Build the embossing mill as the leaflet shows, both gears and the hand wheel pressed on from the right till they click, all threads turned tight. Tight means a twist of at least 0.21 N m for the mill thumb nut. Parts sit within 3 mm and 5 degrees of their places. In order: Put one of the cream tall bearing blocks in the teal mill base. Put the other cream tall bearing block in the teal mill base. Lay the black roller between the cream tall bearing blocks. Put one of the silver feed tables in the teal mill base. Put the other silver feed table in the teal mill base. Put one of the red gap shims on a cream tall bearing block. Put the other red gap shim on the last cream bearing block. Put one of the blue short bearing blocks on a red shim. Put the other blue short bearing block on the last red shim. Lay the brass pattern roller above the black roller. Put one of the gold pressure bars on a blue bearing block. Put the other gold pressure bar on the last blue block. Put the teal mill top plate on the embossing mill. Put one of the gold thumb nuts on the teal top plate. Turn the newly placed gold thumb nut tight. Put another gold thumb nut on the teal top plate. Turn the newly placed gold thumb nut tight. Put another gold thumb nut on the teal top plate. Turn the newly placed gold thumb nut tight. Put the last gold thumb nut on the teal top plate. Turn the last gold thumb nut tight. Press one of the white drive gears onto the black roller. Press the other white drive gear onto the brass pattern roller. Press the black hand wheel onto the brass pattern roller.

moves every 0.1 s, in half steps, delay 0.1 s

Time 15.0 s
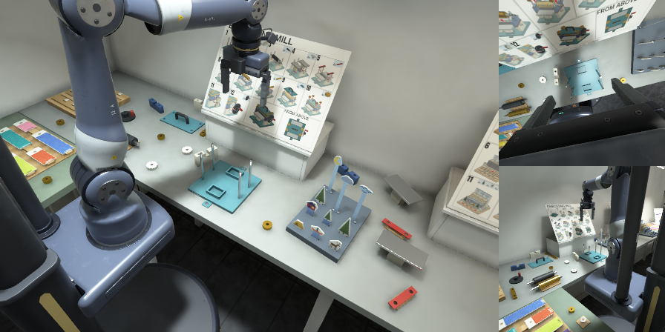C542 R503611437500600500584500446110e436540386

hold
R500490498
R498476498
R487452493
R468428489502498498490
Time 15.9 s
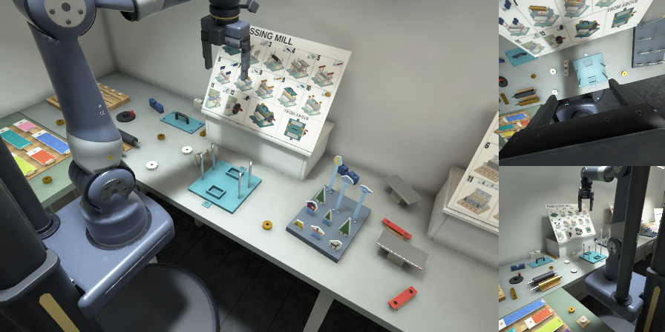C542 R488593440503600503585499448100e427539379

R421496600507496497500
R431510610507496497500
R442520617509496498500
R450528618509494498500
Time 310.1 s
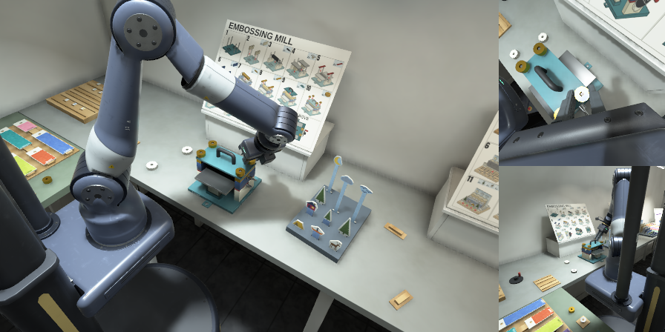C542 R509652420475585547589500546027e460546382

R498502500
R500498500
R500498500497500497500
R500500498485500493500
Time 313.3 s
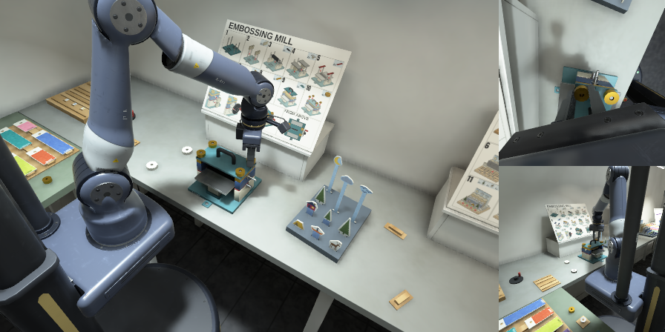C542 R509653419500600499481499402027e449543389

R498500498498616500500
R498500498498616500500
R498500498498616500500
R498500498498616500500
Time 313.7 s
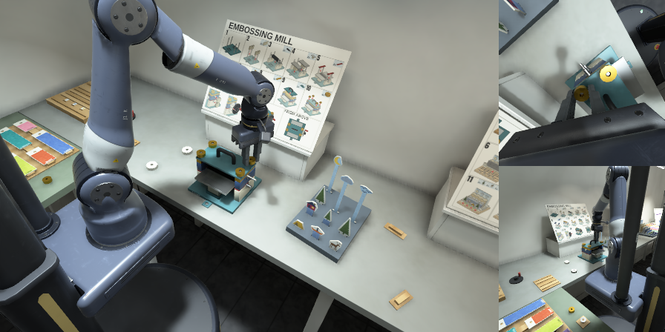C542 R509653419499600499412499453027e449543389

R498500498500614500500
R497500497500616500500
R497500497500612500500
R497500497500594500500
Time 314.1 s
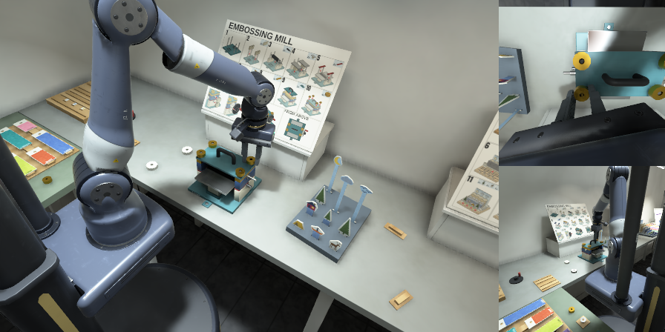C542 R510653419499600500407500537027e449543389

R497500497498570500500
R497500497498538502500
R497500497500514502500
hold
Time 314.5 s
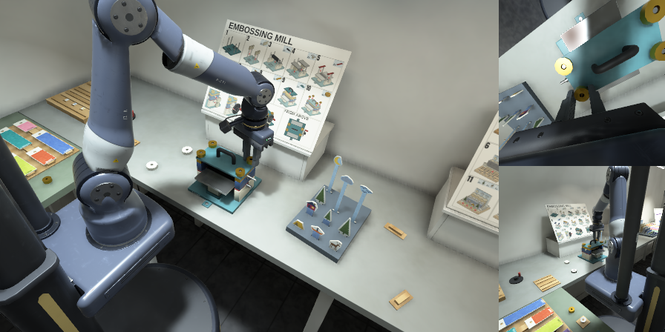C542 R509653419499600499432500573026e449543389

hold
R498500498500498500510
R498500500500496500509
R500498500500494500500
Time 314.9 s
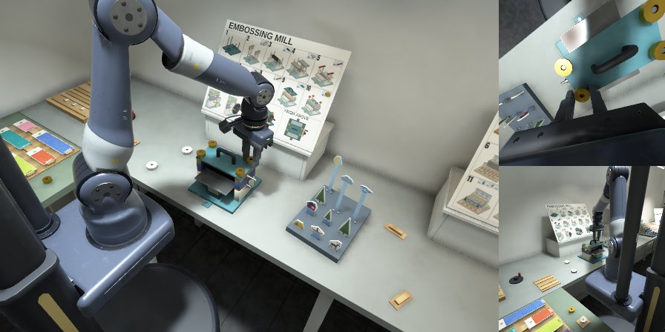C542 R509653419499600499432500573034e449543389

R500498500500488500500
R500500498500468500500
R500500500500444500500
R500500500500416500500
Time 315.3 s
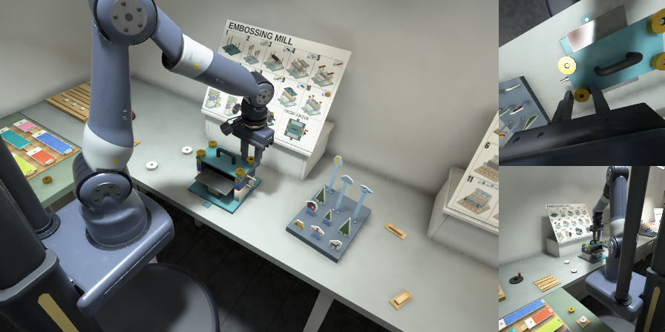C542 R509653419499600499420500560035e449543389

R500498500500396502500
R500498498502388502500
R500500498502386500500
R498500498500386500500
